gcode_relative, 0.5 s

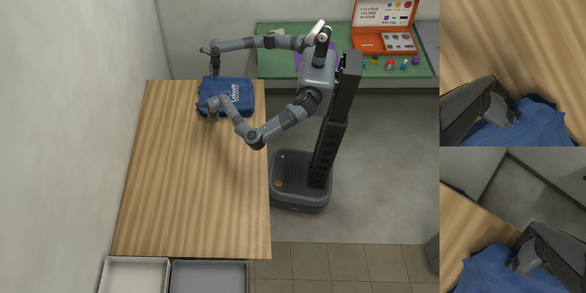R 682 -233 54, -5 84 -54, 3 -54 -84, 3, tips 16 32 124, 24 51 125, 6 52 125, -13 48 121. L 620 59 57, 27 -80 -54, 17 -52 84, 1, tips 16 -33 125, 24 -51 125, 6 -50 125, -13 -48 122. Base. Camera 167 1461 1758, 16 -56 -81, -97 -22 -5

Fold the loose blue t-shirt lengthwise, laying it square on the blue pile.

T1 G91 G1 X-0.2 Y2.3 Z5.6 A0.0 B0.0 C0.0 S0.0
T2 G91 G1 X0.9 Y-2.3 Z5.3 A0.0 B0.0 C0.0 S0.0
